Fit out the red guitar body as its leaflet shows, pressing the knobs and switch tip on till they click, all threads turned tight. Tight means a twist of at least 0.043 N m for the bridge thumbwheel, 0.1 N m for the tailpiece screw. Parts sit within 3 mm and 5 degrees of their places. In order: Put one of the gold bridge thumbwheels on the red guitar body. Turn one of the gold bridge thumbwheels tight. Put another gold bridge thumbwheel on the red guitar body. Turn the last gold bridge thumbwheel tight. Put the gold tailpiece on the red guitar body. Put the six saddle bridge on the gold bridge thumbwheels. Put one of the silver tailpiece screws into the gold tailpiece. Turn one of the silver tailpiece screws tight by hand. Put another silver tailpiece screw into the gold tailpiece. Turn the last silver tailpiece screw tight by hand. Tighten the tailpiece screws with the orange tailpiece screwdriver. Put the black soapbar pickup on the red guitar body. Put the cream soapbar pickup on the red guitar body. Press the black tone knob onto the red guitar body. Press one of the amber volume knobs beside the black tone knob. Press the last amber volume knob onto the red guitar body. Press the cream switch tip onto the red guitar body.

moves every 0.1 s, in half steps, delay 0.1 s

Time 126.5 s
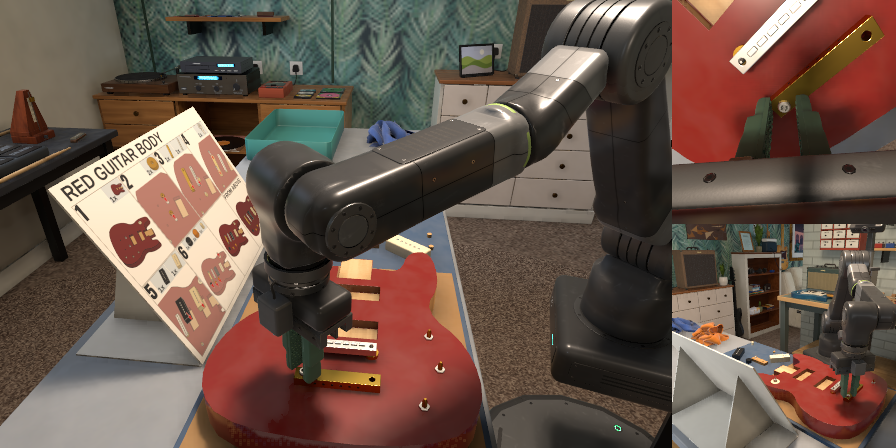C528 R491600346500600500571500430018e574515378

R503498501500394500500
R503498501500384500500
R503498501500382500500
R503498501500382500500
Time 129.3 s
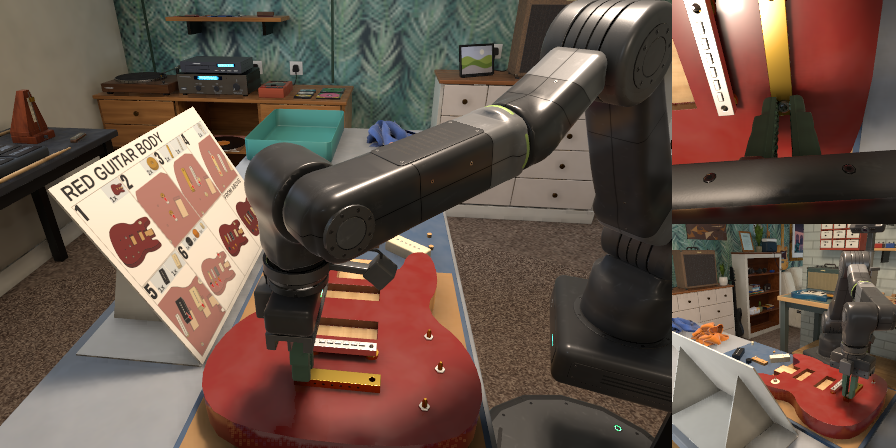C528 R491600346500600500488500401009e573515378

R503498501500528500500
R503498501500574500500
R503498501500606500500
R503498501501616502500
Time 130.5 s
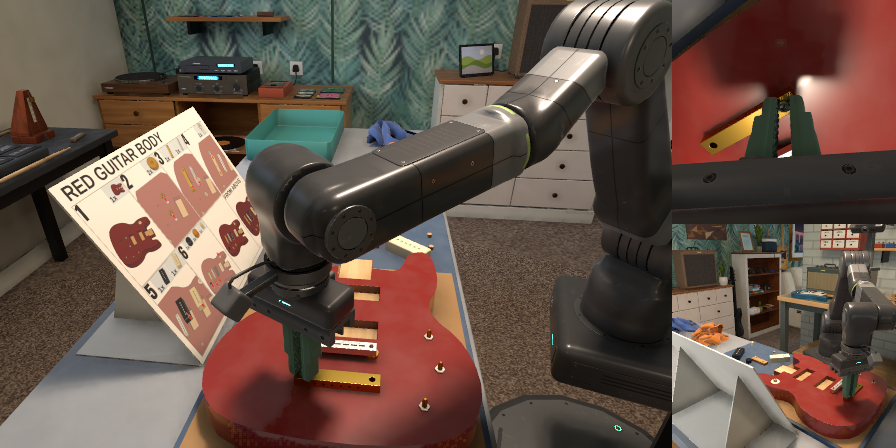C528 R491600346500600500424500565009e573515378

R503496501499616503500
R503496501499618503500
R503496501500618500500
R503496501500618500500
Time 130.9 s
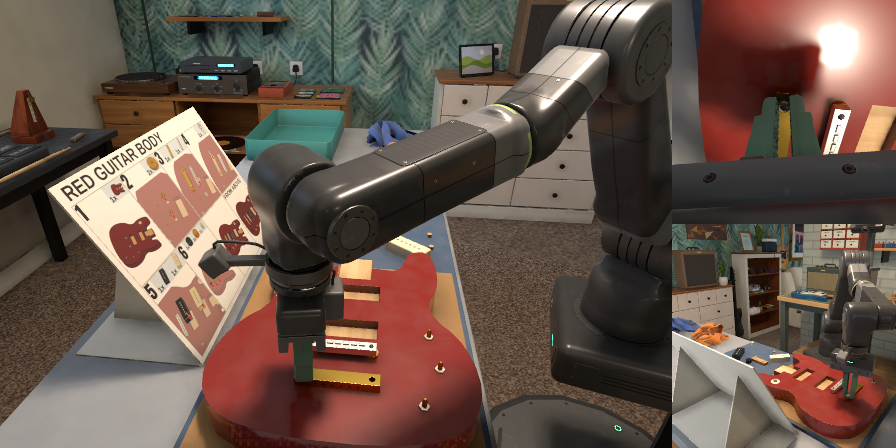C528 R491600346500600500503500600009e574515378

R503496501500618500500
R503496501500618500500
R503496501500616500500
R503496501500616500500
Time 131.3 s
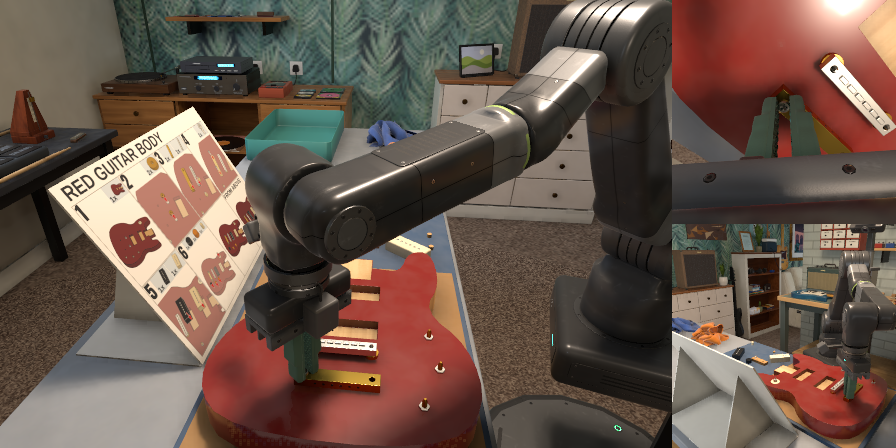C528 R491600345500600500580500560009e573515378

R503496501501618502500
R503496501501618502500
R503496501500618500500
R503496501498618501500
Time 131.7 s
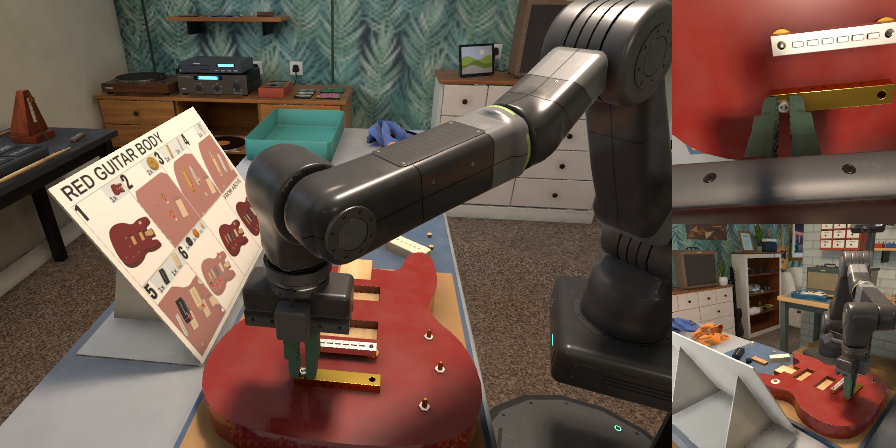C528 R491600345500600500597500476009e573515378

R503496501501590502500
R503496501500542500500
R503496501500510500500
hold
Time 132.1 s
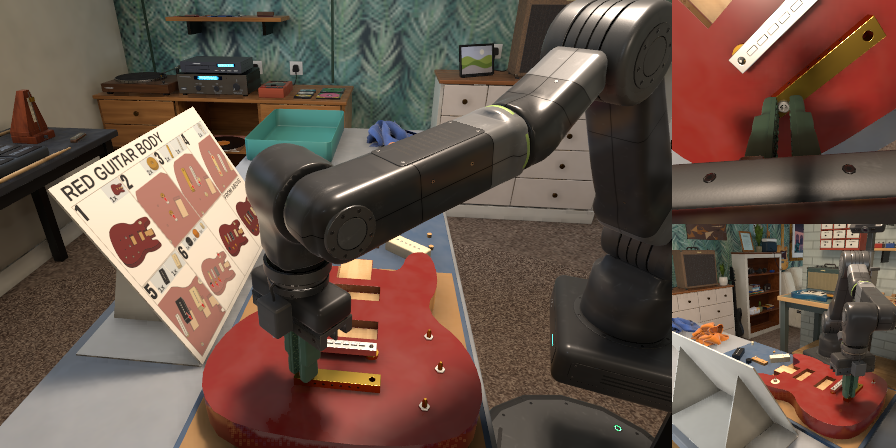C528 R491600346500600500572500430009e573515378

hold
R503496501500500500510
R503496501500500500509
hold
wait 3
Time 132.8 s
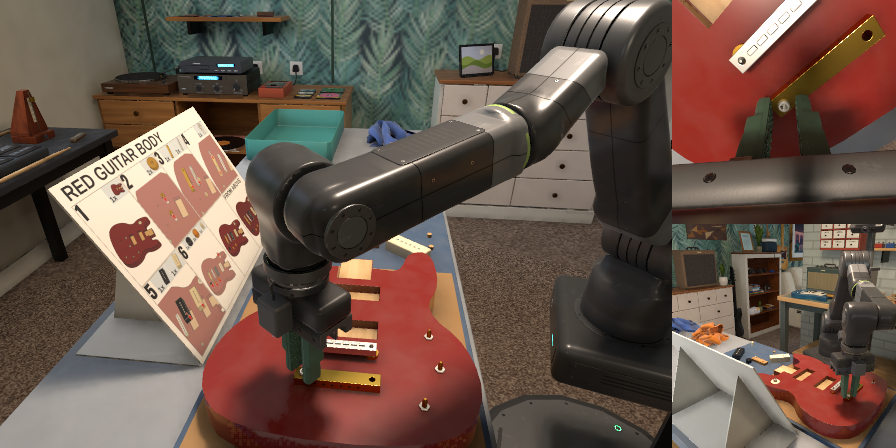C528 R491600346500600500572500430018e573515378

R503500501500474500500
R503500501500426500500
R503498501500394500500
R503498501500384500500
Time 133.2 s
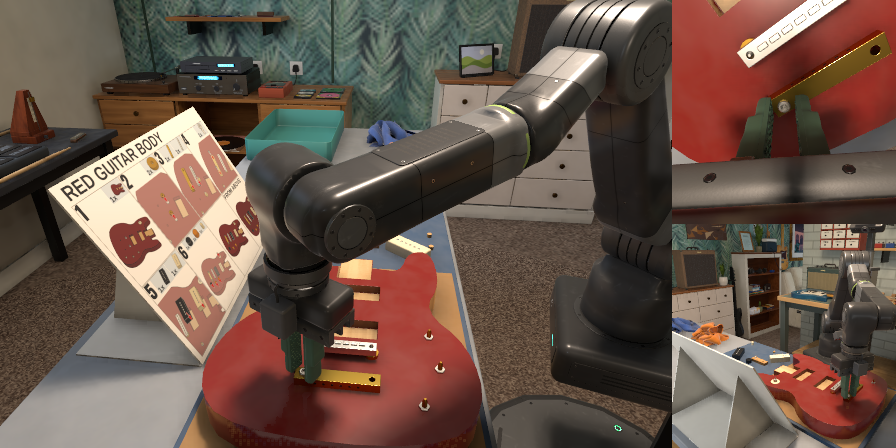C528 R491600346500600500587500451018e573515378

R503498501500382500500
R503498501500382500500
R503498501500382500500
R503498501500384500500
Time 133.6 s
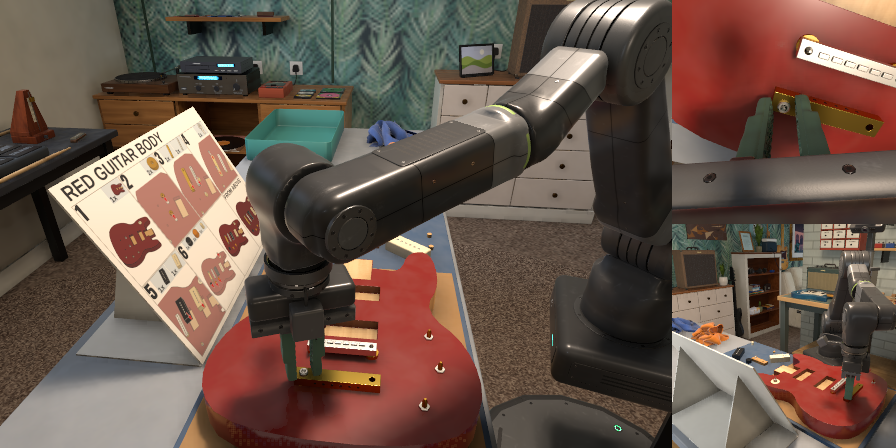C528 R491600346500600500593500537018e574515378

R503498501500384500500
R503498501500382500500
R503498501500382500500
R501496502500382500500
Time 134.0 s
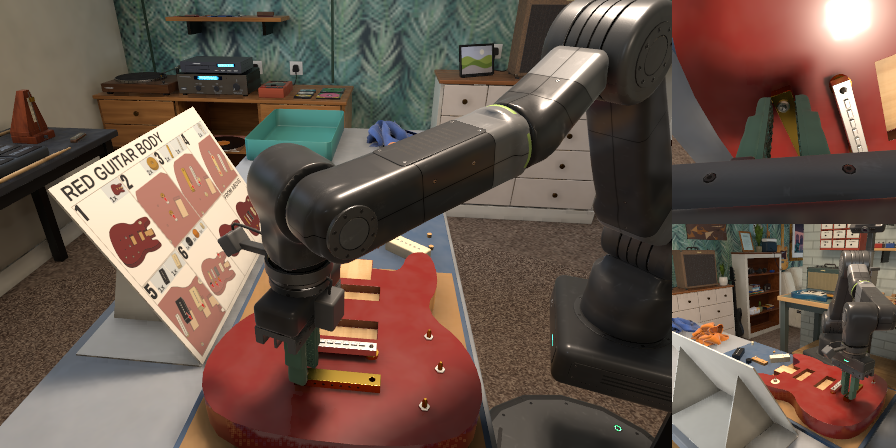C528 R491600346500600500530500596018e574515378

R501496502500382500500
R502498499500384500500
R502500499500384500500
R503498501500382500500
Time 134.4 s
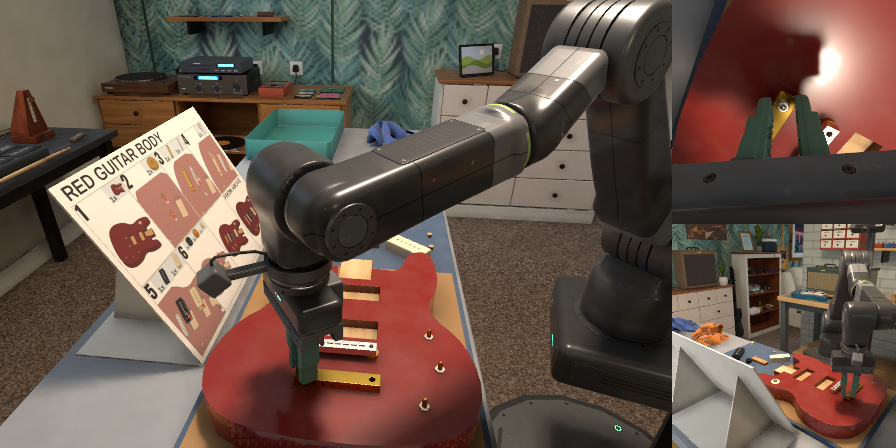C528 R491600346500600500444500583018e574515378

R503498501500382500500
R503498501500382500500
R503498501500384500500
R503498501501384502500
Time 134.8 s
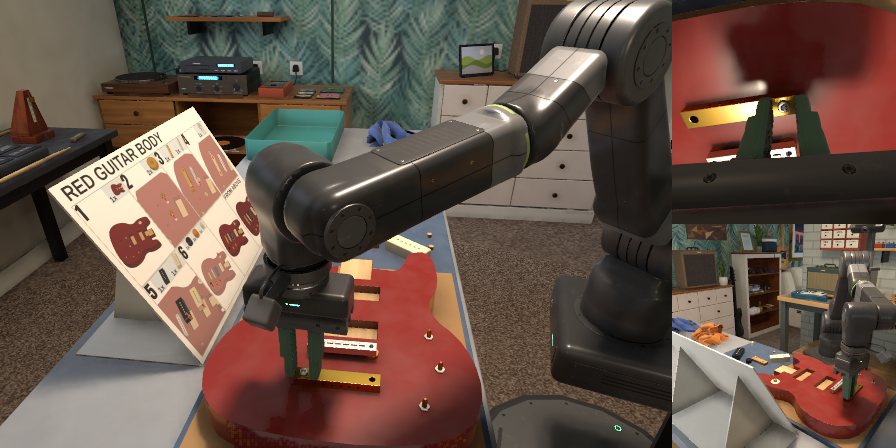C528 R491600346500600500400500508018e573515378

R503498501501382502500
R503498501500382500500
R503498501500410500482
R503498501500456500500
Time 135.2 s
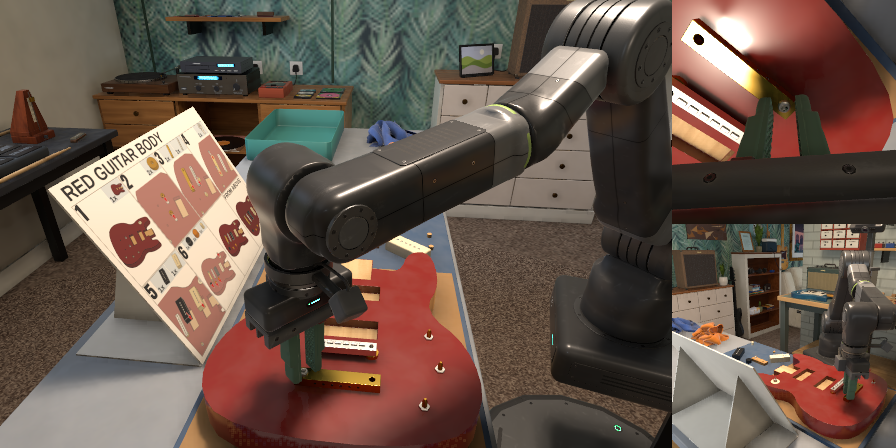C528 R491600346500600500431500428018e574515378

hold
hold
hold
hold
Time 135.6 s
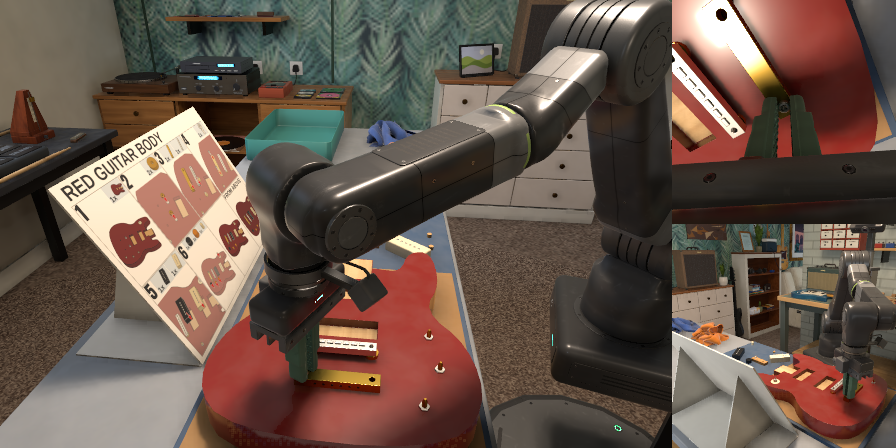C528 R491600346500600500446500416009e574515378

R503498501500526500500
R503498501500572500500
R503498501500604500500
R503498501500614500500
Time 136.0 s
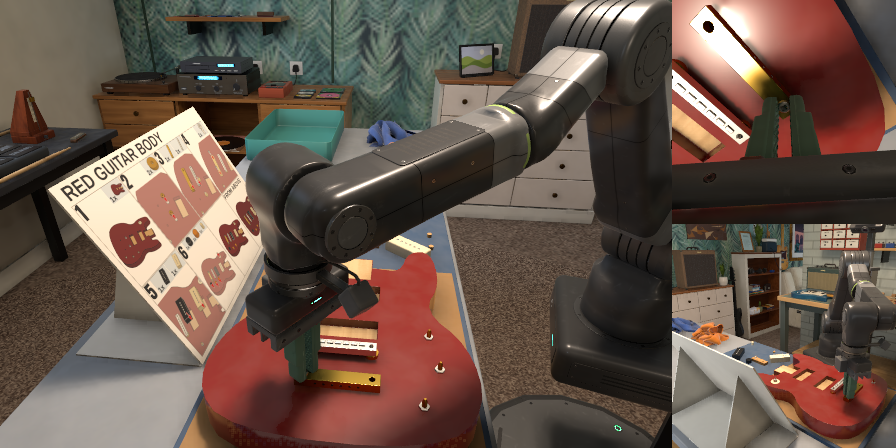C528 R491600346500600500427500432009e574515378

R503498501500614500500
R503498501500614500500
R503498501500614500500
R503498501500616500500
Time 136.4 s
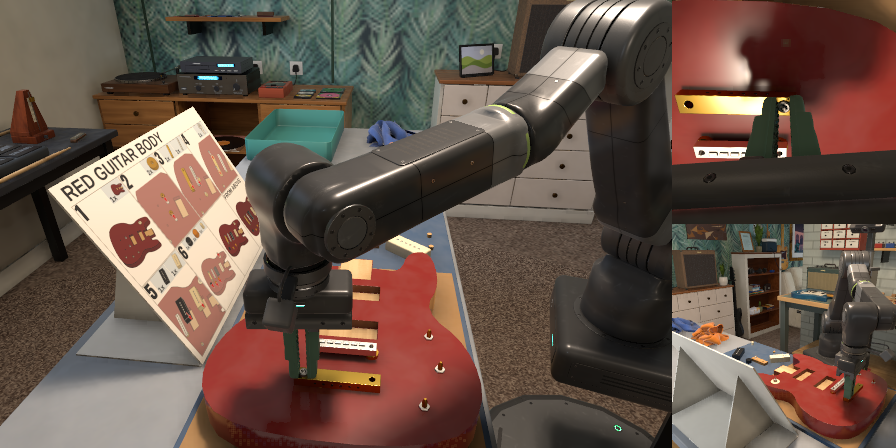C528 R491600345500600500401500512009e573515378

R503498501500616500500
R503498501500614500500
R503498501500614500500
R503498501500614500500
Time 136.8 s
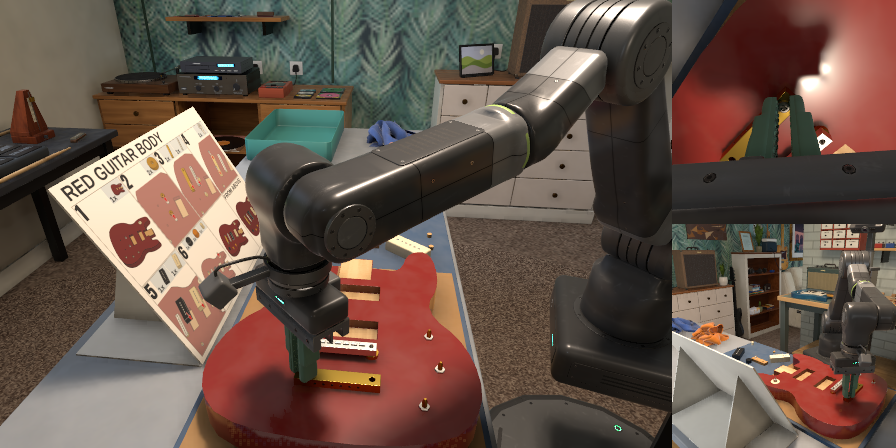C528 R491600346500600500445500584009e573515378

R503498501500614500500
R503498501500614500500
R503498501500614500500
R503498501500614500500
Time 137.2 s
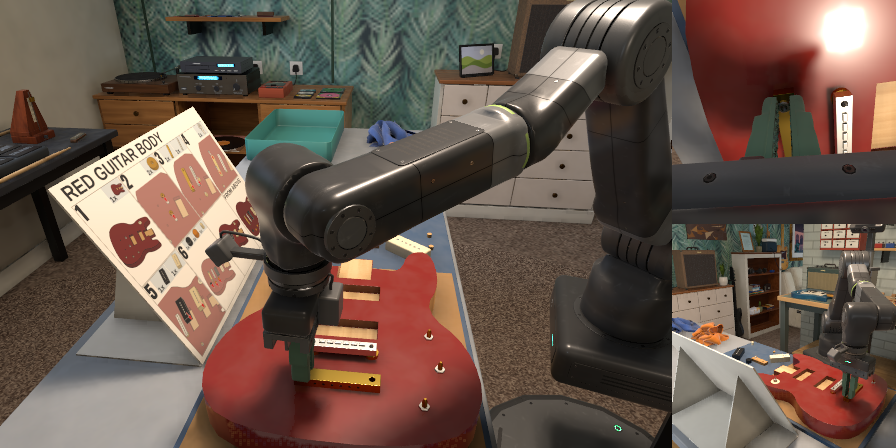C528 R491600346500600500529500596009e573515378

R503498501500616500500
R503498501500616500500
R503498501501614502500
R503498501501614502500
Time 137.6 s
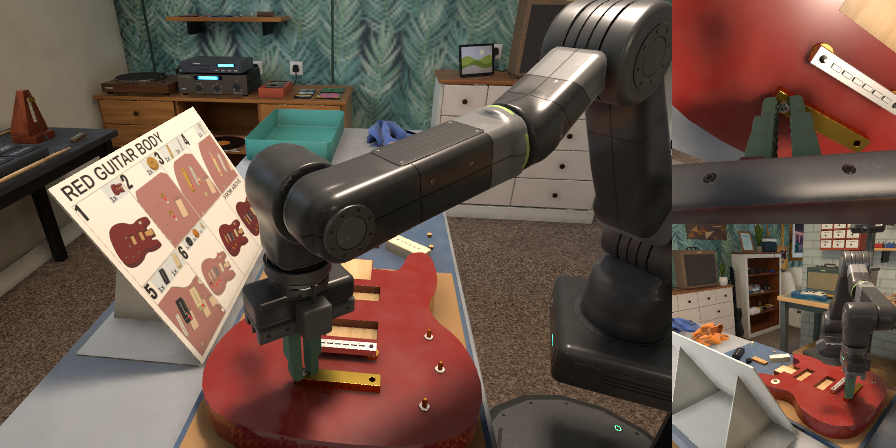C528 R491600346500600500592500540010e573515378

R502498499500616500500
R503498501500616500500
R503498501500596500500
R503498501499562503500
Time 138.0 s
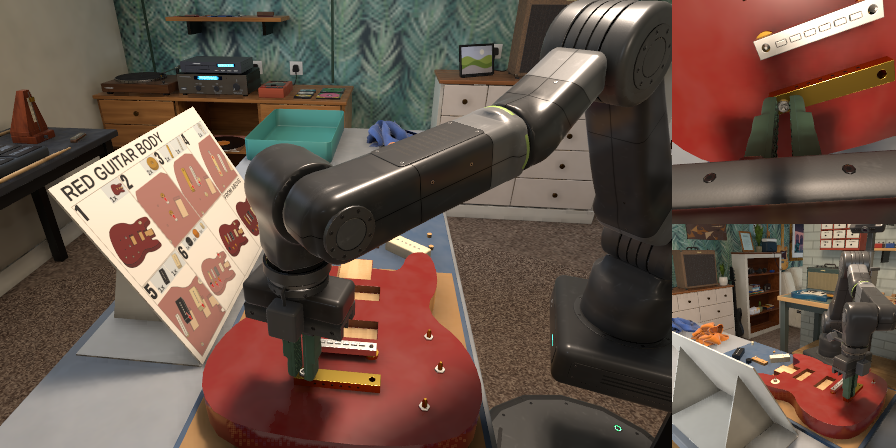C528 R491600346500600500589500455009e573515378

R503498501500532500500
R503498501500512500500
hold
hold
